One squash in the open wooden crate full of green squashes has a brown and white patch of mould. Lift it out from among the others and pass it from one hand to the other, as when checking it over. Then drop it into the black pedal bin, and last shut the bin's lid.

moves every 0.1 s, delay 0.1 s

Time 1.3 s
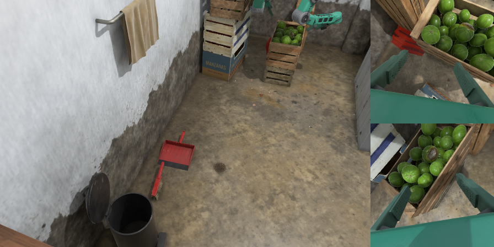C544 R771804852462569562590512542104e710740778 L699797931555582514492522403104e640745831

hold
R496501505499501500500
R491503513498502499500
R485506522497503498500
R481508529498504497500
R478508534500504495500
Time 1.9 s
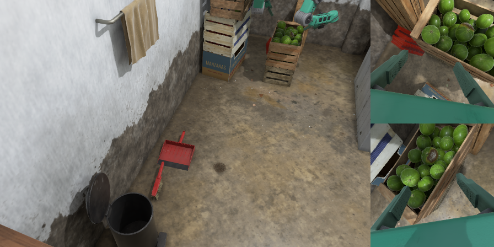C544 R767806859465572560591512539104e712739771 L699797931555582514492522403104e640745831

R479508535502503493500
R481506531503502493500
R486503525504501495500
R491501516504501497500
hold
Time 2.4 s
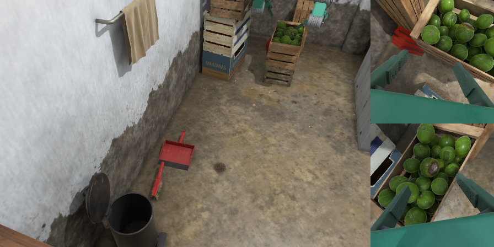C544 R757809875475573564593501536104e728740754 L699797931555582514492522403104e640745831

hold
hold
R499501501
R496506507500498498500
R492512513499497497500
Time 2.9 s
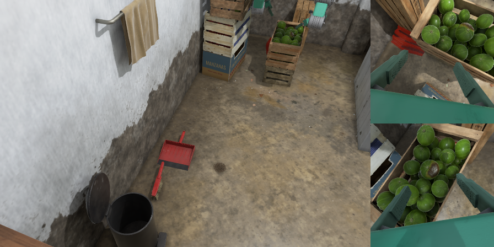C544 R756810876476572565594500535104e730740753 L699797931555582514492522403104e640745831

R488517521498496495500
R485521526498494494500
R483523528498493494500
R484522526497494494500
R487518521498496495500
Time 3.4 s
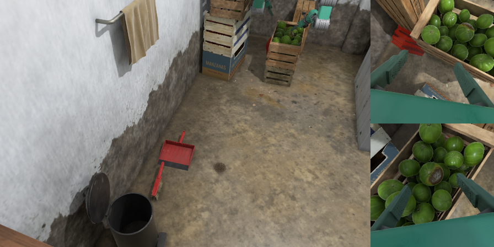C544 R749820888477577560589492545104e743746760 L699797931555582514492522403104e640745831

R491512514499497496500
R495507506499498498500
hold
hold
hold
R499511505
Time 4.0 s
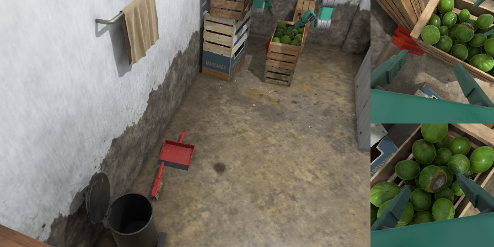C544 R746825894478579557587489548104e748750767 L699797931555582514492522403104e640745831

R497523509
R496528512
R496528513
R496526511
R496523508
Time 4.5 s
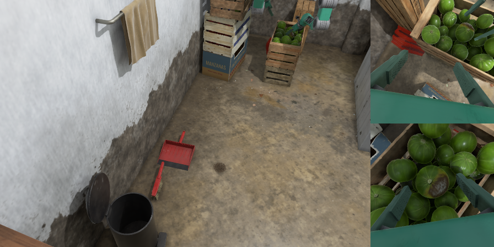C544 R745836899478579557587489548104e750753774 L699797931555582514492522403104e640745831

R497520507
R497517506
R498510504
R500503502
hold
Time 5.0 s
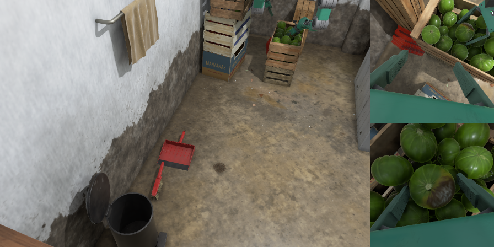C544 R743845902478579558587489548104e751755781 L699797931555582514492522403104e640745831

R500500499500500500460
R500500500500500500460
R500500500500500500460
hold
R500500500500500500460
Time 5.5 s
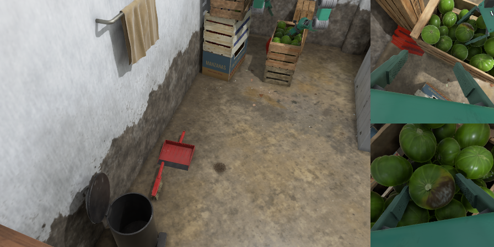C544 R743846902478579557587489548097e751755781 L699797931555582514492522403104e640745831

R501499500500500500490
R501499500500500500490
R501499501500500500490
hold
hold
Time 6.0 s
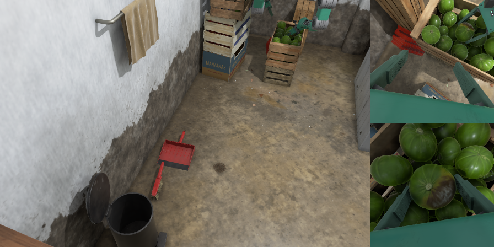C544 R743846902478579557587489548091e751755781 L699797931555582514492522403104e640745831

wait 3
R500499500
R500498500 L501500500500501500500
R500490501 L503499499502504500500
R499480503 L505498498505508500500
R499472505 L507498496507512500500
R499468505500499501500 L509497495508515500500
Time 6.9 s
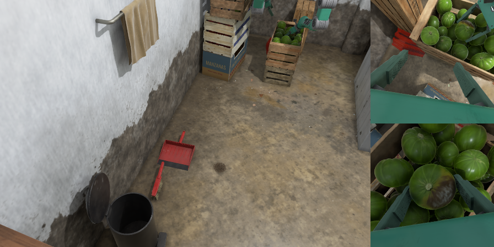C544 R743842903478579557587489548091e751755780 L700797931556582514486525404104e640746831

R497466506499496502500 L510497495508516500500
R496467508497493502500 L510497496508516500500
R495473510496490503500 L510497496509516500500
R494479510496488504500 L510497496509516500500
R493484508497487504500 L510497495509516500500
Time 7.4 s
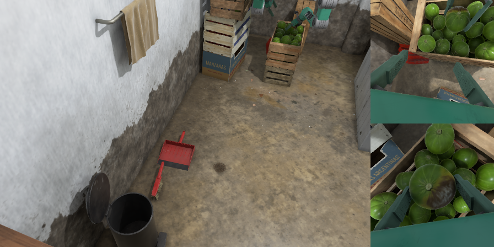C544 R741825906470580552582494556091e751754781 L705795928559580510460540417104e640746832

R494484508497486505500 L509497495509516500500
R494484508498486505500 L509497495509516499500
R495483509500486505500 L510497495509516499500
R495485508501485504500 L510496495509516499500
R495485507501485504500 L510496495510516499500
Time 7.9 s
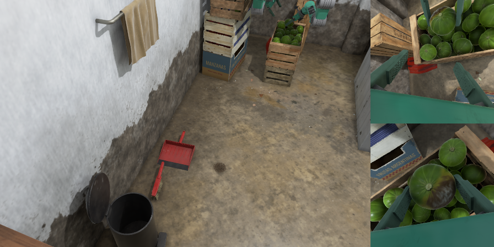C544 R738817910452579539566503575091e752754793 L711794925562578505439552441104e640747833

R495485507502486504500 L510497495510516499500
R495486507503487505500 L510497495509516499500
R495486507503487505500 L510497495509515498500
R496486507504486504500 L509497495510515498500
R496486507505486503500 L509497495510515498500
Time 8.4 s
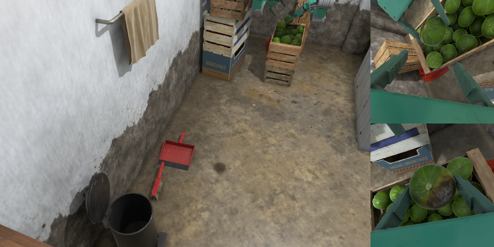C544 R735810914438573527544504590091e754754805 L716792922564576500427562471104e640747834

R496487506505487503500 L510496496510515498500
R496487506505487504500 L510497495510515498500
R497488506505488504500 L509497495509515498500
R498490505504491503500 L507498496507512498500
R498493504503493502500 L506498497506509498500
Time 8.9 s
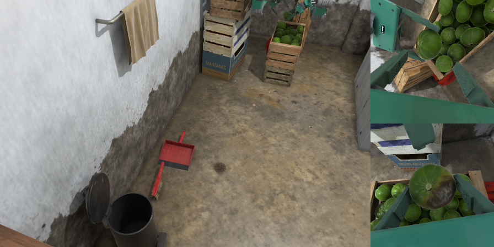C544 R733803917428567517520497598091e757752815 L721791920567574496426567504104e641748836

R499496501502496502500 L503499498503505499500
R500498500501499501500
hold
hold
L509506500500500497500
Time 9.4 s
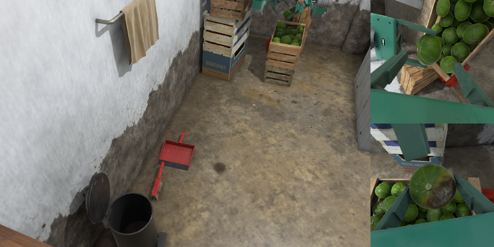C544 R733801918425565515514494599091e757751817 L722790919568573494428568514104e641748836

L519513499500500493500
L524518497499500493500
L525518498500499494500
L522517498500499496500
L519516499
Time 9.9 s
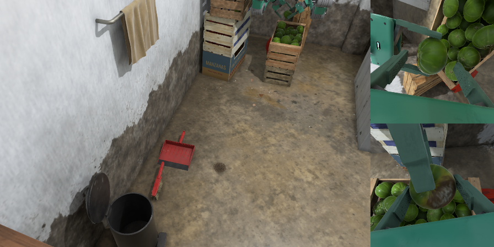C544 R732801918425565515514494599091e757751817 L732797918574567494434574514104e642750838

L517514499
L514513499
L508507500
L502503500
hold
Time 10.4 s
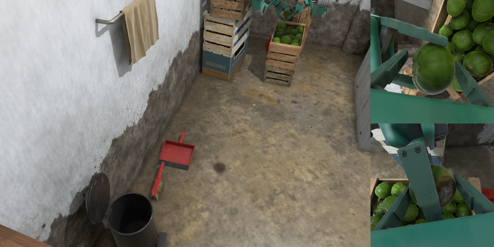C544 R733801918425565515514494599091e757751817 L740804917575566494435575513104e644751841

L500500500500500500460
L500499500500500500460
L500499500500500500460
L500500500
L500500501500500500460
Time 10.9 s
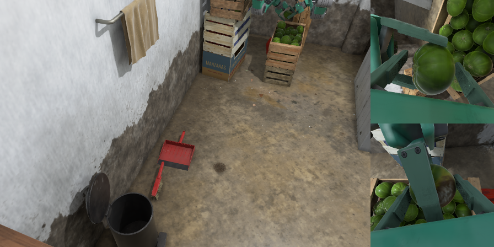C544 R732801918425565515514494599091e757751817 L740804917575566494435575513103e643751841

L500500501500500500460
L500500500500500500460
L500500500500500500460
L499501500500500500460
L499501500500500500490
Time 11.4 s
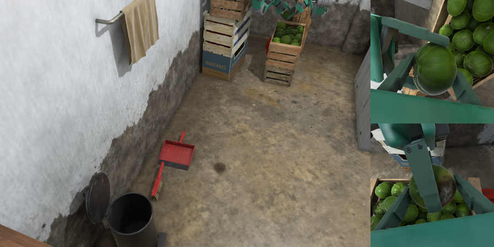C544 R732801918425565515514494599091e757751817 L740804917575566494435575513072e644751841

L499501500500500500490
L499500500500500500490
hold
R501499500
hold
hold
hold
R501499501500500500513
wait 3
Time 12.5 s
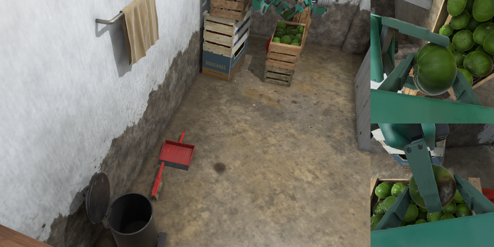C544 R732801918425565515514494599091e757751817 L740804917575566494435575513072e644751841

hold
R500501499
R505496498
R515487497
R525480495499502499500
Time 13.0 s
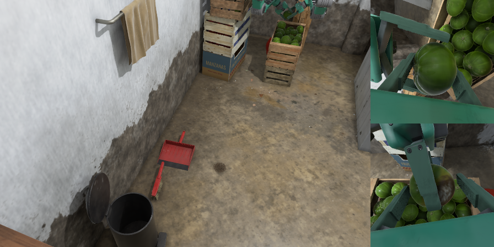C544 R733800918425565515514494599104e757751817 L739804917575566494435575513072e643751841

R531477492498507498500
R527481491497511496500e499504482 L498499501502501501500
R516490490496515496500e494506477 L492499501506503504500
R508497491496517496500e491505474 L486498502510505506500
R506498491496518496500e491503473 L482497504513506508500
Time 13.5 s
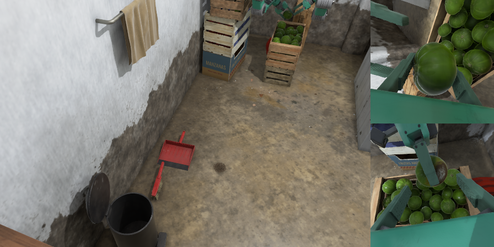C544 R746791914431569523529496596104e757752810 L738804918573568495434573517072e643751840

R507499492497518496500e491502473 L481498504514507510500
R508498492497518496500e490501473 L481496504514507510500
R509497492498518496500e490501472 L481496504514508510500
R509497492500518497500 L479496505514508511500
R508498491502518497500 L480496505513508511500
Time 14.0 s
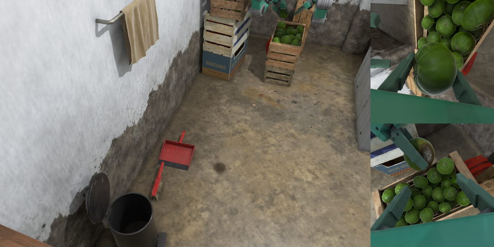C544 R750790909448575540559498581104e752753795 L728802920561579505427553543072e640751836

R509497491503518496500 L481496504513508510500
R510496491504518496500 L481496505513508510500
R510496491505518496500 L479496504513508511500
R510496491506517496500 L479495505513509512500
R510496490506517497500 L480496505513508512500
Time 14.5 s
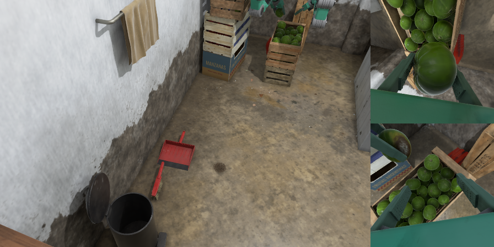C544 R755788904469575559582490556104e746751778 L718800922546587517428526564072e638750831

R510496491506515498500 L481495505512508511500
R508496493505512498500 L480495504512508511500
R505497496504508498500 L480495505512508512500
L480495506512509513500
L480494506511509512500
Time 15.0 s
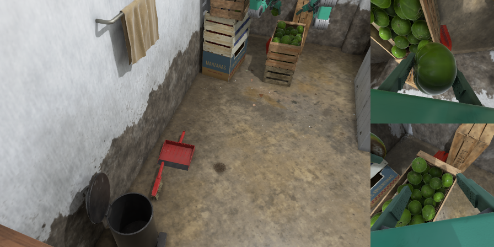C544 R759786900488570571592482533104e744747764 L707798924531590532437494577072e634749826

L480494506511508512500
L480494505511508513500
L480494504511508513500
L480493505511508513500
L480493505510507514500
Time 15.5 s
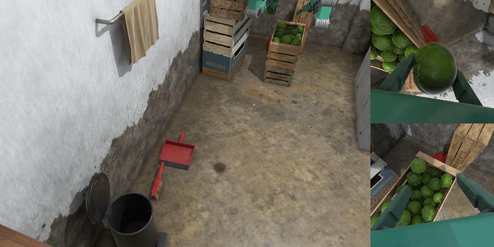C544 R759786900489569571593481533104e744747763 L696795927517587547455465582072e630748822

L480493505510507514500
L480493505510508514500
L480494505510508514500
L480493505510507515500
L482493504509506514500
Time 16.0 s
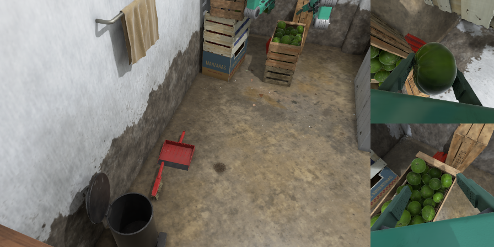C544 R759786900489569571593481533104e744747763 L685792930503579561479441578072e626747817

L486494503507504510500
L491496502504502506500
L496498501502501503500
hold
hold
